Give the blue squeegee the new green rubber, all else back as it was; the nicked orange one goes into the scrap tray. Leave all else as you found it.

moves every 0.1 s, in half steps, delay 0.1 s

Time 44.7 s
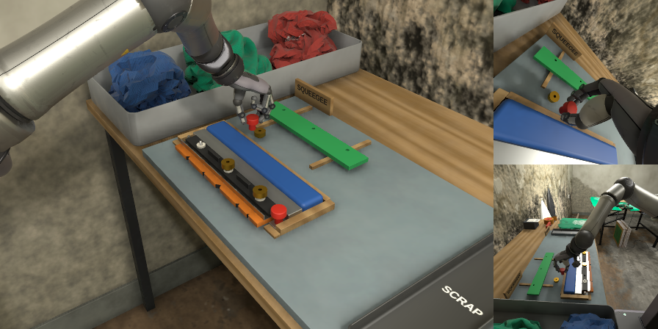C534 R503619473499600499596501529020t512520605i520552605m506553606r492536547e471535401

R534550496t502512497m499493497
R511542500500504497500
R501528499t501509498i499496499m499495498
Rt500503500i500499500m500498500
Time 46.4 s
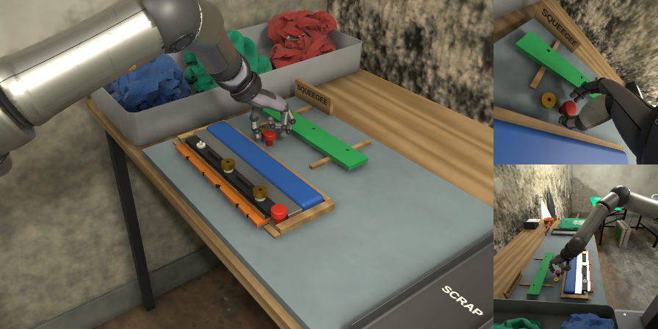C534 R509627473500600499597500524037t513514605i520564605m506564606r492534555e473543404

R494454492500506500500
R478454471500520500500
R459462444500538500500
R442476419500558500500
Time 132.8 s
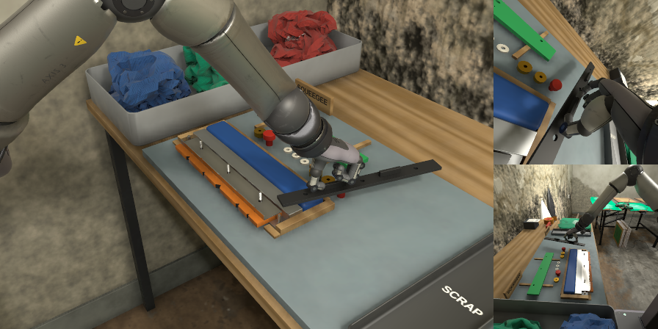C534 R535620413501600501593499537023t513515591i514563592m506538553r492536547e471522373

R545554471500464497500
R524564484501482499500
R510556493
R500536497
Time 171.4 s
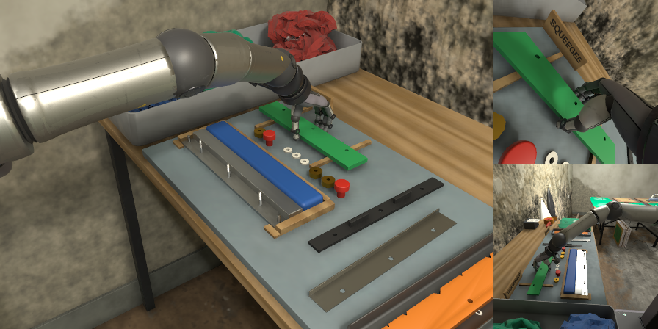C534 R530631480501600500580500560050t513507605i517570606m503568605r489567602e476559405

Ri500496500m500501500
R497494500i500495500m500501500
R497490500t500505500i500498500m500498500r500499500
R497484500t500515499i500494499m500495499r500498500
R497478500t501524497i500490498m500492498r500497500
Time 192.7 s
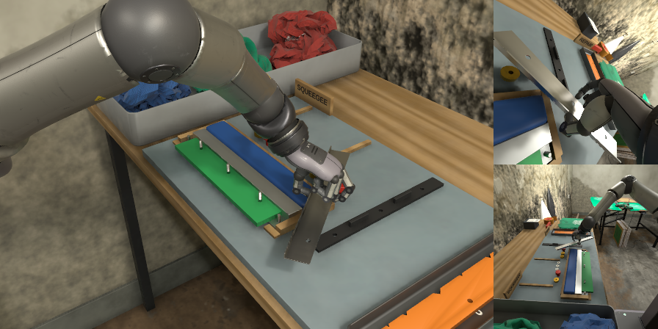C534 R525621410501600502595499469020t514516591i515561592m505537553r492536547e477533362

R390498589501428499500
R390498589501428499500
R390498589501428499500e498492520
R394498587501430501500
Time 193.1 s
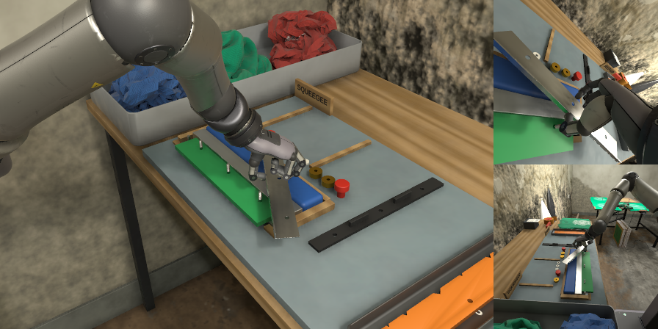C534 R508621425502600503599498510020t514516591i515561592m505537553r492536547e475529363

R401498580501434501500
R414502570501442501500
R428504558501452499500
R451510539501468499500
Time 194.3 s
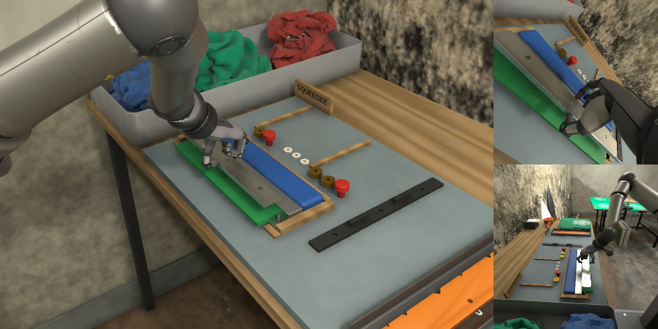C534 R487624441500600504584498555020t514516591i515561592m505537553r492536547e476530371

hold
R499500501499498499500
R499502501
R499504501
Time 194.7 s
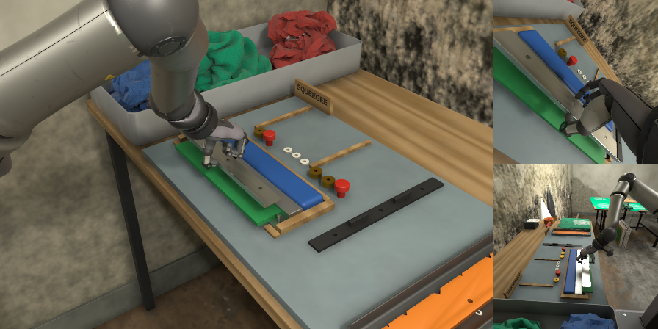C534 R487624441500600504584498555020t514516591i515561592m505537553r492536547e476530371

R499504501
R497506500
R497508500
R497512500
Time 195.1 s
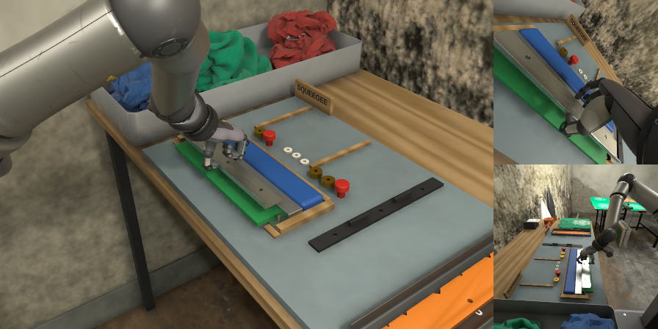C534 R487626441500600504583498555020t514516591i515561592m505537553r492536547e476531372

R499514501
R499510501
hold
hold
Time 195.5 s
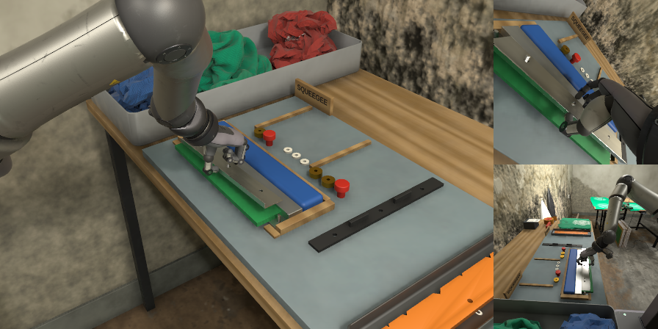C534 R487628441500600504583498555020t514516591i515561592m505537553r492536547e477533372

hold
R497504500
R497508500
R497510500
R499508501t500510497i501488495
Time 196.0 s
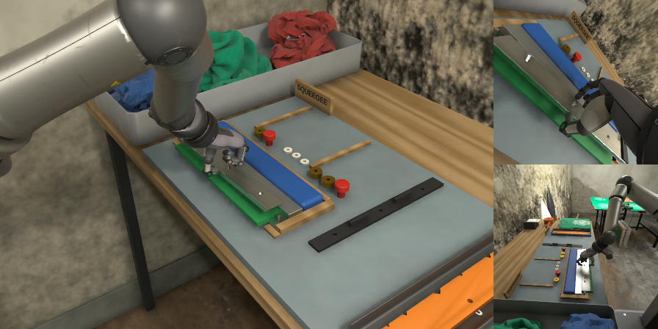C534 R487629441500600504583498555020t514516591i515561592m505537553r492536547e478533372

Rt500504499i500496498
Rt500499500i500501500
R499496501t500498500i500502500
Rt499495500i500507501
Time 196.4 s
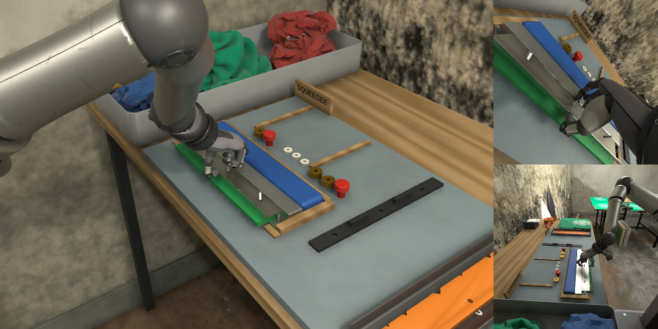C534 R487630441500600504583498555019t514516591i515559591m505537553r492536547e478534373

R499496501t499495500i500506500
Rt499495500i499507500m500499504r500499504
R497496500m500499506
Rt500499500m500499506r500499504
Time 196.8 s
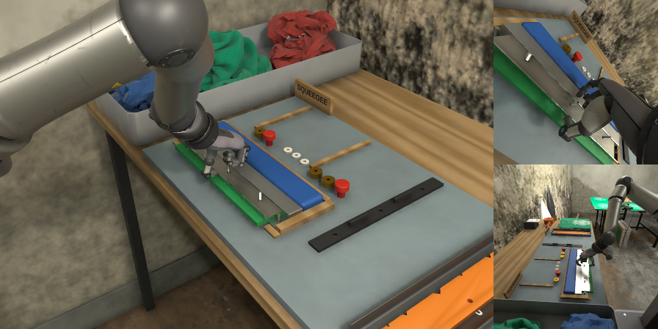C534 R487629441500600504583498555029t513510591i514567592m505536555r492535549e478534373

Ri499501500m500500505r500499505
Rm500501504
hold
Rr500500502
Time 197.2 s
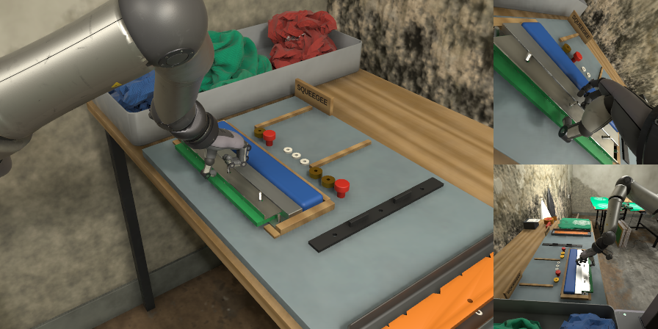C534 R487629441500600504583498555030t513510591i513569592m505536561r492534554e478534373

R499494501
R499488501
R497480500
R497472500
R499464499
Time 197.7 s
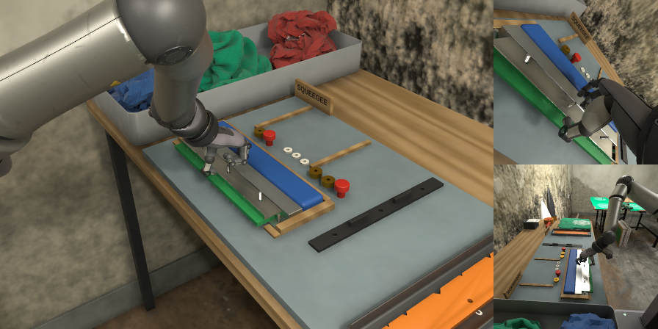C534 R487628441500600504583498555030t513510591i513569592m505537562r492534556e477533372

R504456498
R521458487
R546468472
R573480456499500501500
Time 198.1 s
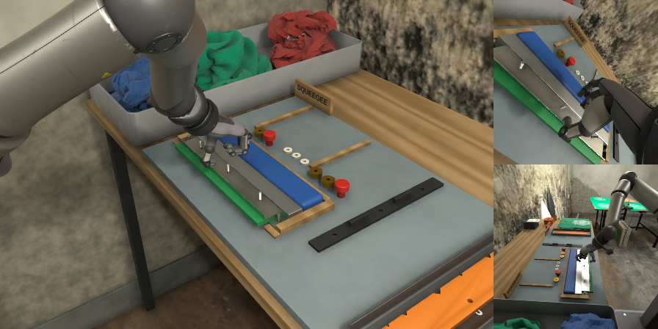C534 R488622441500600504583498555030t513510591i513569592m505537562r492534556e475529369

R594490446
R606494438497500500500
R610496434
R612498432e491492483
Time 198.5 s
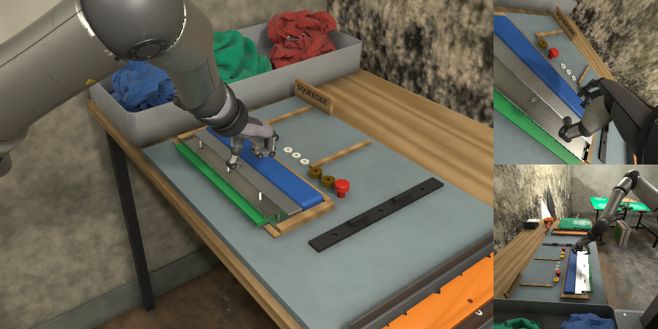C534 R502619433499600503583499556030t513510591i513569592m505537562r492534556e473527361

R612498432497500500500e493488502
R607498434496500499500e493484524
R603498438e497484538
R599496443e506504517
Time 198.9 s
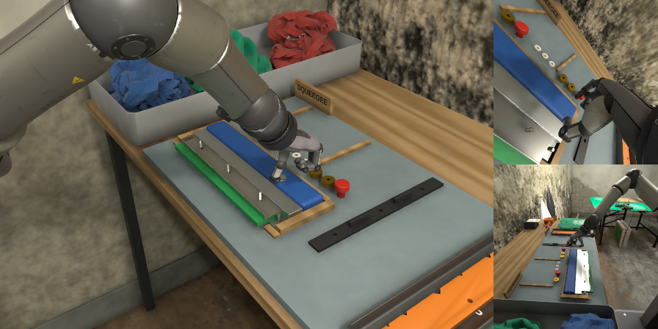C534 R520620422499600502583500556030t513510591i513569592m505537562r492534556e472526360

R599496445
R594504446499500499500
R574522452499500499500
R550536465
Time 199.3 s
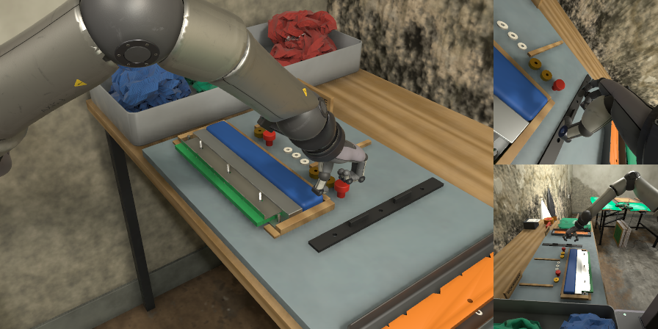C534 R537619413500600501583500555030t513510591i513569592m505537562r492534556e475530358

R525538482
R510532496
hold
hold
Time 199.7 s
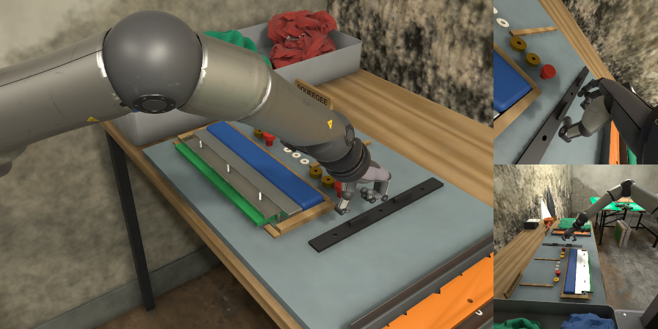C534 R543625408500600500583500555030t513510591i513569592m505537562r492534556e478538356

R497502500
hold
hold
hold
hold
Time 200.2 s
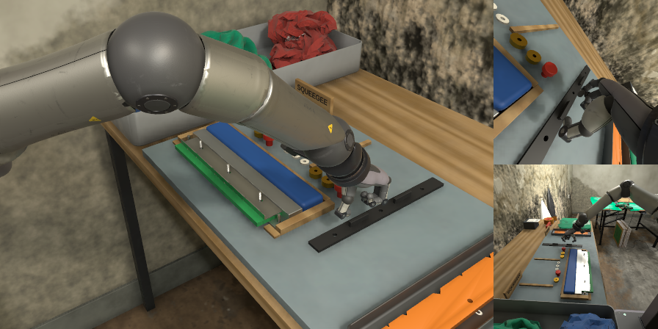C534 R543627408500600500583500555030t513510591i513569592m505537562r492534556e478538357

R497504500
R496512499
R497524497
R497530497
R499528499
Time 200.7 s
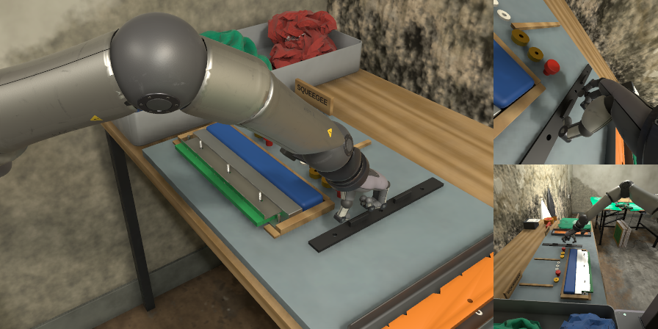C534 R543629408500600500583500556030t513510591i513569592m505537562r492534556e478539357

R497520500t500503500i500497500
R499510501t500505500i500496500
R499506501t500506500i500495500
Rt501504500i501495500
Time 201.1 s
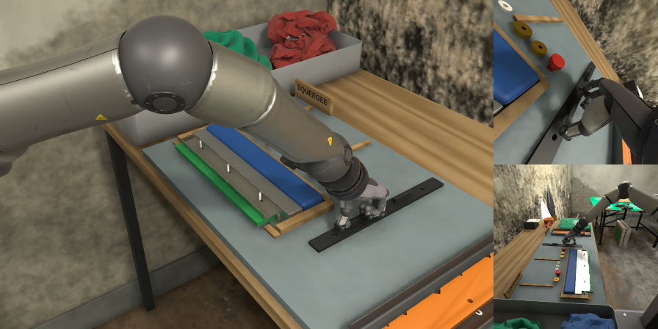C534 R543633408500600500583500556026t513513591i513566592m505537562r492534556e479540360

Rt500498500i501495500
Rt501504499i501494498m500500499r500500499
Rt501511497i502489496m500500497r500500497
Rt501517495i502485493
Rt501516496i502486495m500500497
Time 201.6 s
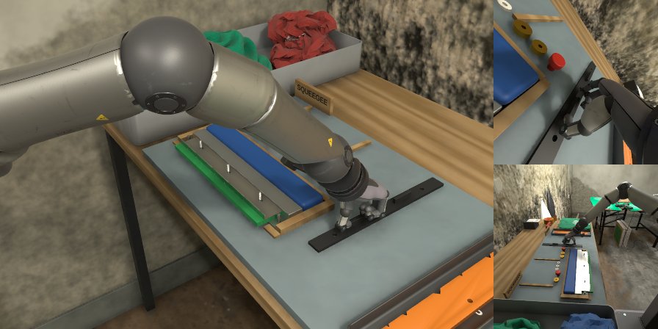C534 R543633408500600500583500555023t513514591i514563591m505537561r492534555e480540360

Rt501517495i502484494m500500497r500500498
Ri503484494r500500498
R497494500m500500497r500500498
R497490500
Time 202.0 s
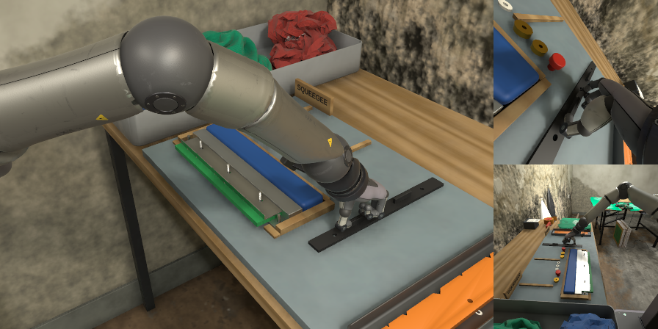C534 R543633408500600500583500555023t513515591i513563591m505537557r492534552e480540360

R497484500m500500498r500500498
R497478500m500500498
R499474501
R499470501i502483493m500501498r500501498
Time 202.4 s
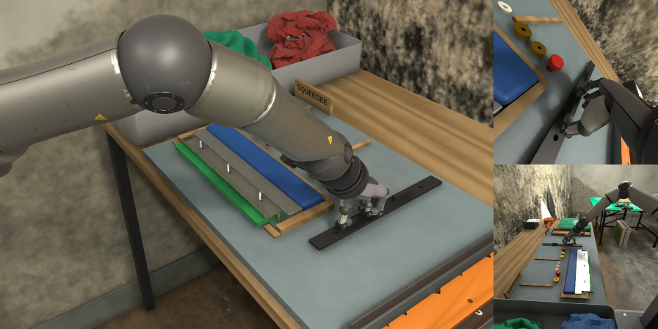C534 R543632407500600500583500555022t513515591i514563592m505537555r492534550e479540359

R497466503
R496464502
hold
R497484500r500501499
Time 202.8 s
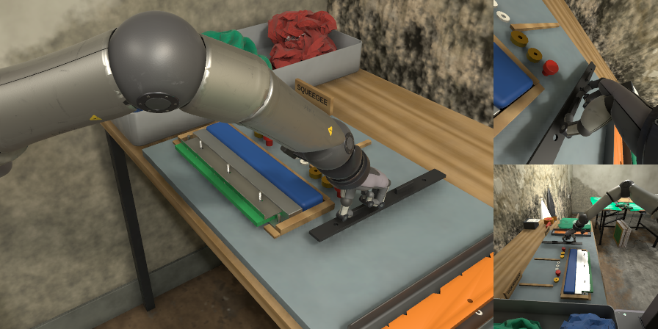C534 R543627408500600500583500555023t513515591i513563592m505538553r492535548e478538357

hold
hold
hold
R494480503500504500500
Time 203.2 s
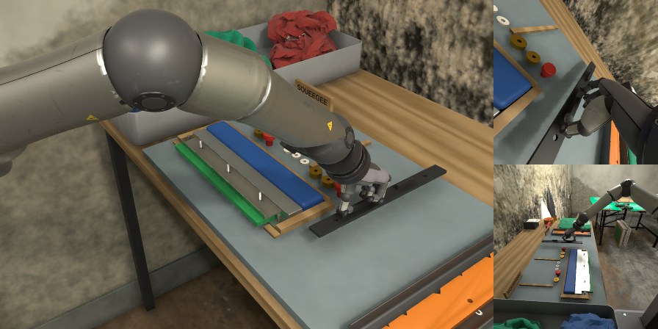C534 R543625408500600500583500555023t513515591i513563592m505538553r492536547e478537356

R490464507500506500500e490476502
R478462517500514500500e484452531
R468472525500520497500e478432575
R461482529500526497500
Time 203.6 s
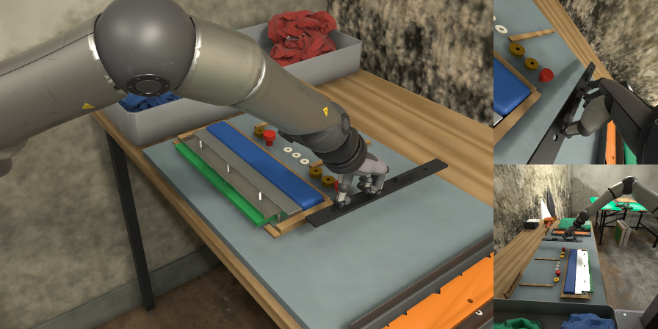C534 R541621409500600500586500552023t513515591i513563592m505538553r492536547e476534357

R453488532500532500500
R435492545500546503500
R416494558501562501500
R404494571503572497500
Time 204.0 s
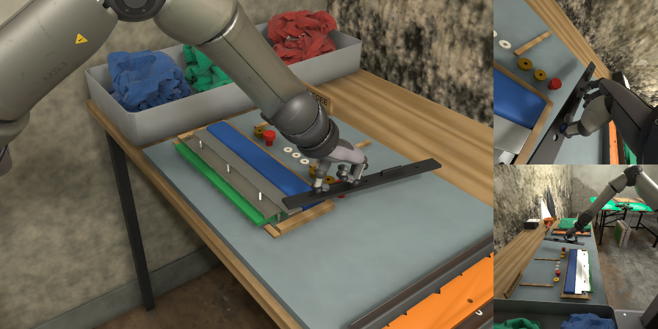C534 R533620415499600499594501534023t513515591i513563592m505538553r492536547e471523374

R398494577501574496500
R396494580501576496500
R394498579501576499500
R394498576501576499500
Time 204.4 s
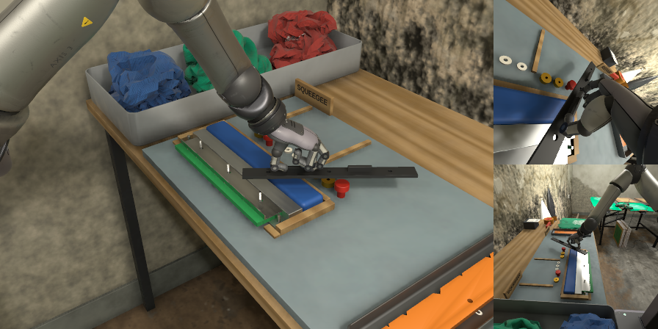C534 R517619427501600500600499493023t513515591i513563592m505538553r492536547e468520383

R393498575500576500500e468512594
R391498576500574500500e468520591
R393500577500574500500e469528587
R396498574500572500500e469532584
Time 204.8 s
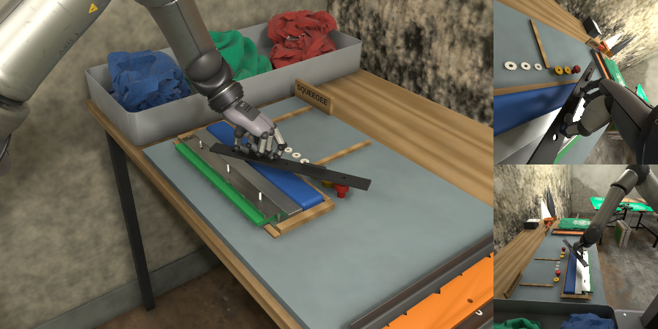C534 R501619439501600501588499452023t513515591i513563592m505538553r492536547e462521399

R403500570500566500500e471534577
R415502560500558500500e475534564
R432506548500546500500
R454512531500532500500
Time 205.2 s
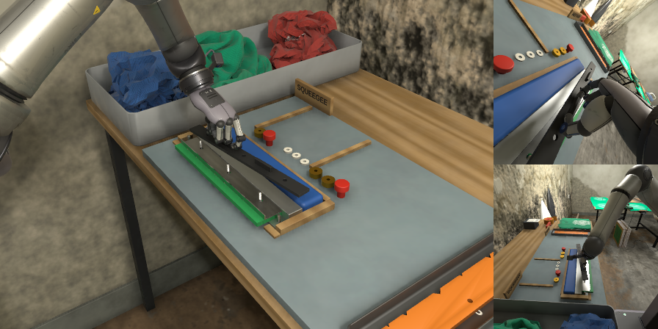C534 R486620451502600500564499423023t513515591i513563592m505538553r492536547e457526412

R472514518500518500500
R487512507
R494506503
hold
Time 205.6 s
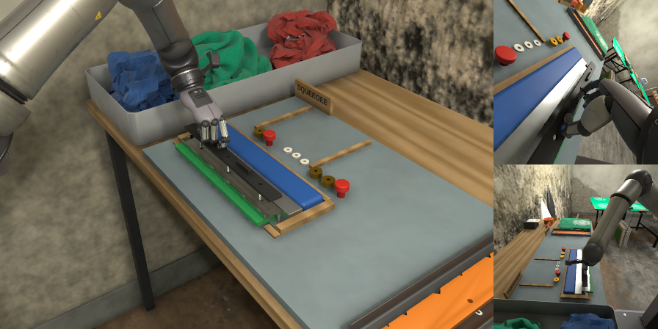C534 R481622454502600500555499417023t513515591i513563592m505538553r492536547e456530417

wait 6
R499500499
R497502497
R497504497
R497504497
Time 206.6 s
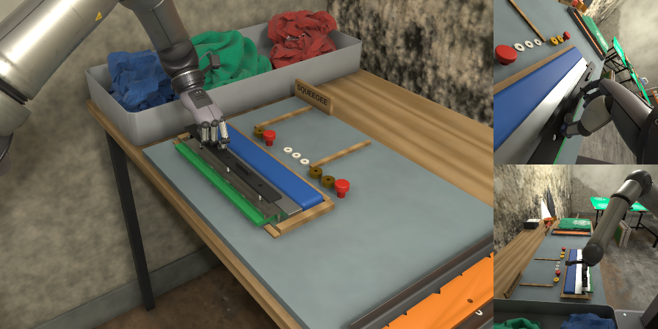C534 R481622454502600500555499417023t513515591i513563592m505538553r492536547e456530417

R499506499
R499508499
R499508499
R499508499
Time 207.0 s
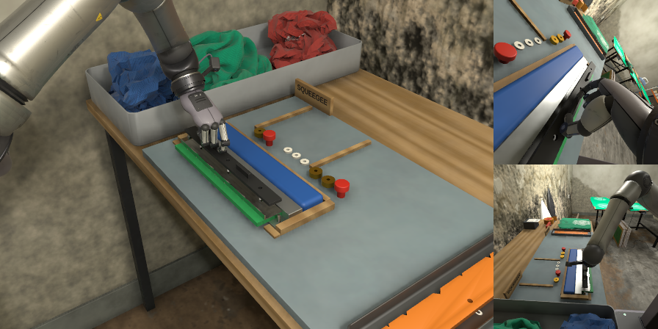C534 R481624453502600500556499417023t513515591i513563592m505538553r492536547e456531418

R499506499
hold
hold
hold
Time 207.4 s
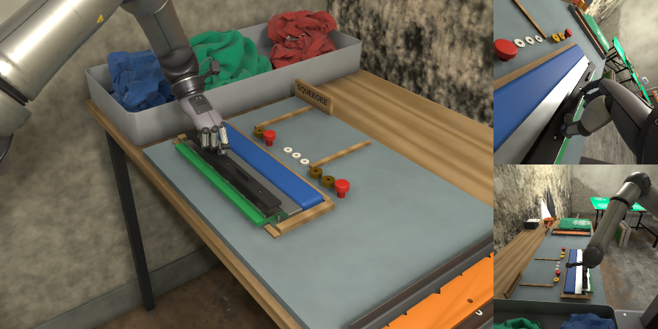C534 R481625453502600500556499417023t513515591i513563592m505538553r492536547e456532418

R499500501
R499506501
R497512500
R497518500
R499516499
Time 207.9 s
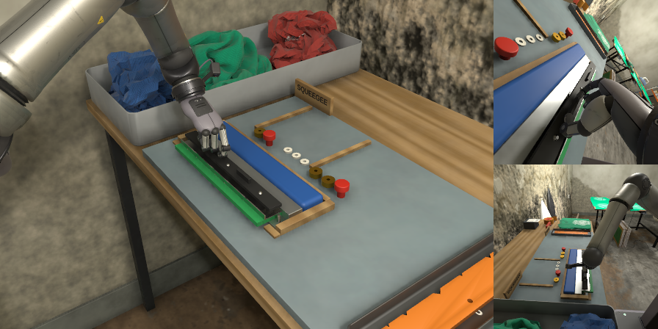C534 R481627453502600500556499417023t513515591i513563592m505538553r492536547e456532419

R499512499t501513497i502487496
Rt501504499i501495499
R497498500t500499500i500501500
Rt500498500i500502500
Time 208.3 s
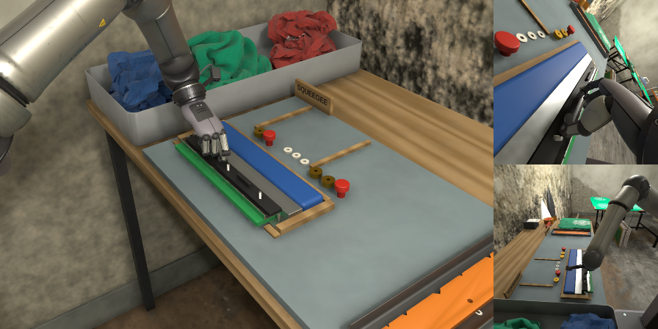C534 R481629453502600500555499417023t513515591i514564592m505538553r492536547e456534419

Rt498497500i499503500
R499496501t498496500i499504500
R499494501t498495500
hold
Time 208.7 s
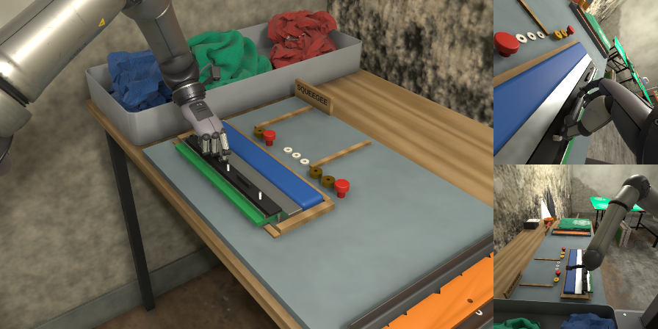C534 R481628453502600500556499417028t511512591i513568592m505538553r492536547e456533419

Rt499496500
Rt501499500
Rm500499502r500499502
Rt502501500m500499505r500499504
Rr500499504
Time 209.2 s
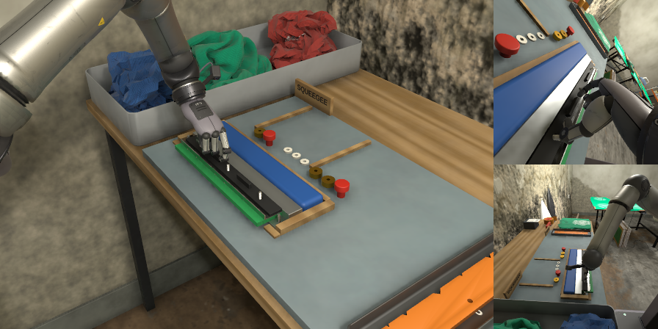C534 R481628453502600500556499417032t511509591i513569592m505538553r492536547e456533419

R497496500m500500505r500499504
R497490500
R497482500
R499472499m500500501r500500502e503486489
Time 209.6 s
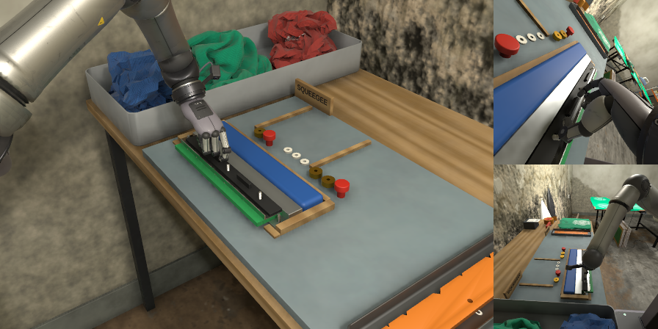C534 R481628453502600500556499417031t513509591i513569592m505537559r492534552e456533419

R504472501500492500500t501507499i501493499m500499503r500500503
R520480505500480500500t501511499i501489499
R538490512499460501500t501511500i501489500m500500502
R556496517499440501500t500501500i500499500
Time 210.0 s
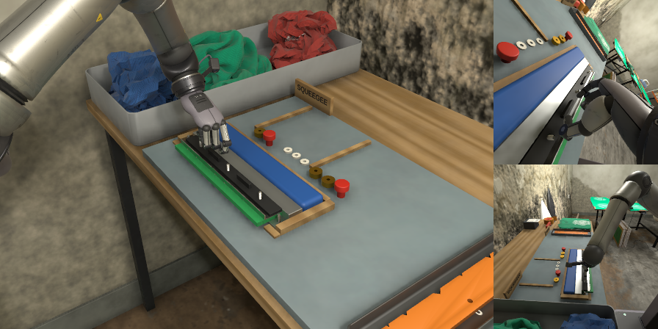C534 R482624454502600500559499419023t513515591i513564591m505536562r492534555e456531417

R573498522499420501500t501505498i501496498m500500498r500500498e519494477
R585498526500406500500t500498500i500498500m500501500r500500501e526494467
R595498530500398500500t500501500m500500501r500500501e534496458
R600498532500394500500i500500501m500500501r500500501e540500452
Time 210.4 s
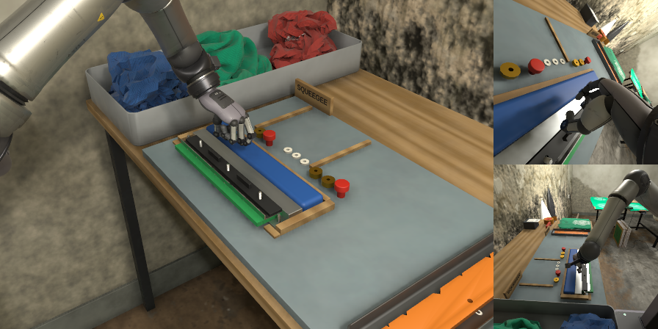C534 R492623457500600500585500448014t514520590i514558590m505537561r492534554e458530414

R597496532500394500500t500507498i501493497m500500499r500500499e546508449
R594498529500398500500t500502500i500499500m500500499r500500499e548516447
R584504525500408500500t501504499i501496499e548526452
R570516520501424499500t500499501i499503502m500500501r500500501e544536462
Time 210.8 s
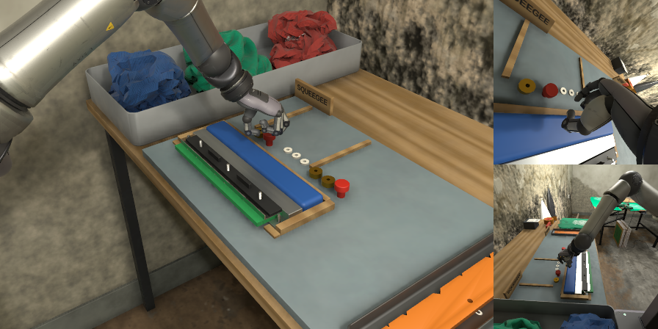C534 R508623462500600500600500504010t514523589i515554590m505537561r492534555e465531407

R550524514501446499500
R527528509501470499500
R511524505t500499500i500501500
hold
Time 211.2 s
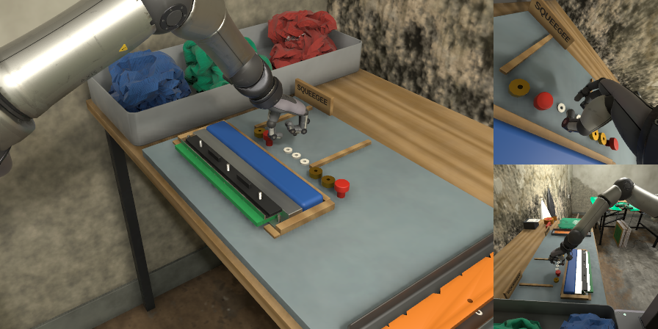C534 R518627465500600500592500538012t514522590i514556592m505537562r492534556e471536402

hold
R497500500
hold
hold
hold
